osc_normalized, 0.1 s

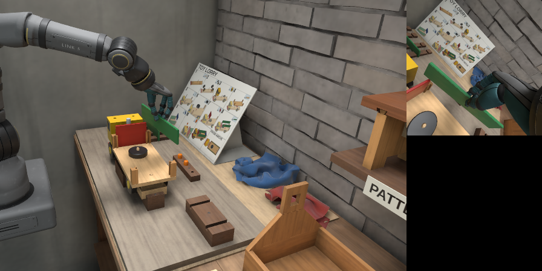R 478 -74 228, 1 4 -100, 100 6 1, 1, tips 12 31 105, 20 44 106, 5 46 105. Camera 147 -914 576, 45 79 -41, 88 -47 6

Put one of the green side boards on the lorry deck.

[-0.004, -0.009, -0.040, 0.000, 0.000, 0.000, 1.00, 0.000, 0.000, 0.000, 0.000, 0.000, 0.000, 0.000, 0.000, 0.000]
